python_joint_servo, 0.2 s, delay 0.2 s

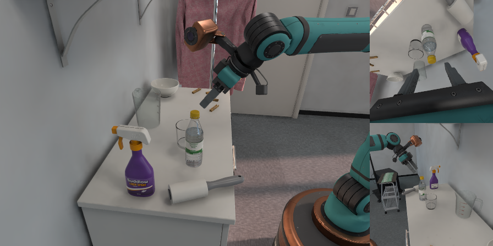R joints -77 -3 91 -26 67 49, 299 615 1115, 49 31 -82, -54 84 0, 65. Camera -231 998 1413, 75 -43 -51, -49 -87 0
arm.servo_j([-1.338, -0.056, 1.594, -0.453, 1.169, 0.852])
arm.gripper.move(0.065)

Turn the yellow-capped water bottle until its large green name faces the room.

arm.servo_j([-1.295, -0.017, 1.647, -0.455, 1.068, 0.853])
